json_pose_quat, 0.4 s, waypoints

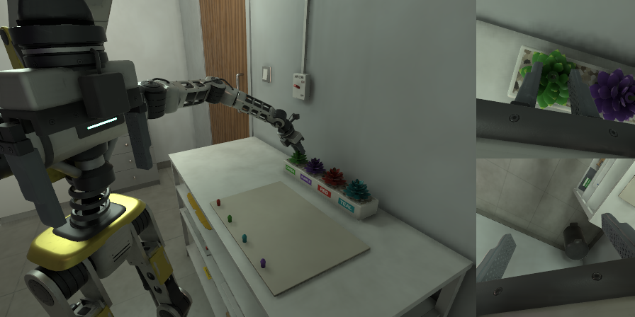R 349 -203 450, 0 0 -100, 0 100 0, 110. L 407 729 122, 36 46 -81, 79 -61 0, 33. Base. Camera 583 -373 583, -37 83 -41, 92 38 -5
{"right": {"position": [0.349, -0.203, 0.450], "rotation": [0.000, 0.000, 1.000, 0.000], "gripper": 0.110}, "left": {"position": [0.407, 0.729, 0.122], "rotation": [0.136, -0.854, -0.419, -0.277], "gripper": 0.033}, "base": [0.000, 0.000, 0.000]}

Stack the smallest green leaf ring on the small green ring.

{"left": {"position": [0.407, 0.729, 0.121], "rotation": [0.135, -0.856, -0.415, -0.278], "gripper": 0.048}}
